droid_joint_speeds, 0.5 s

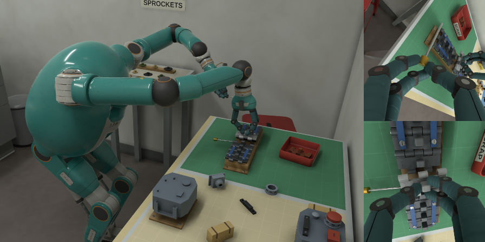R joints 123 28 -72 53 -97 90 -123, 669 -5 81, 17 -2 -98, 98 -10 17, 4, tips 0 -11 145, 12 12 147, -12 7 146. L joints 87 98 -50 130 -106 48 14, 545 220 122, 61 -35 -71, 36 -67 65, 0, tips 0 8 145, 12 -13 146, -12 2 144. Torso joints 335. Base. Camera 740 -1138 675, -24 86 -45, 96 29 2

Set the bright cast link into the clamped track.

[-0.02, 0.00, -0.01, 0.02, -0.01, -0.01, 0.06, 1.00, 0.000, 0.000, 0.000, 0.000, 0.000, 0.000, 0.000, 0.000, 0.000, 0.00, 0.00, 0.00, 0.00, 0.00, 0.00, 0.00, 1.00, 0.000, 0.000, 0.000, 0.000, 0.000, 0.000, 0.000, 0.000, 0.000, 0.000, 0.000, 0.000, 0.000]
